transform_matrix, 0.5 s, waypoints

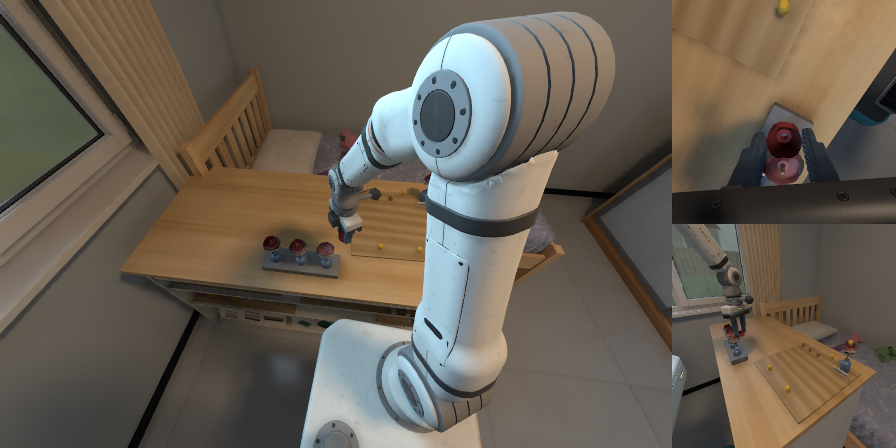R 402 209 176, 0 -1 -100, -81 -59 0, 35. Base. Camera -3 163 757, 60 11 -79, 17 -98 0
matrix: 0.588 -0.809 0.002 0.402 -0.809 -0.588 -0.008 0.209 0.007 0.003 -1.000 0.176; gripper: 0.035
base: 0.000 0.000 0.000

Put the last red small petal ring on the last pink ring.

matrix: 0.588 -0.809 -0.002 0.383 -0.809 -0.588 -0.002 0.249 0.000 0.002 -1.000 0.177; gripper: 0.000
